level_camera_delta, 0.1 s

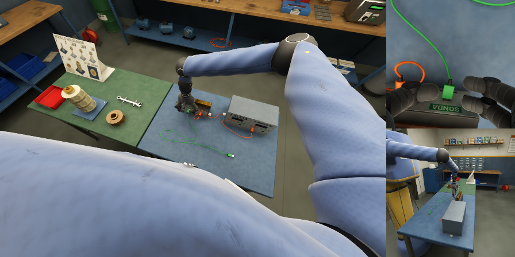R -46 786 541, 0 100 0, -96 0 27, 32, tips 0 -28 158, 15 27 160, -15 27 160. Base. Camera 865, 0 89 45, 100 0 0

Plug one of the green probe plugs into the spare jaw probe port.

R503504504500500500500t500500500i500501500m500500500 B500500500
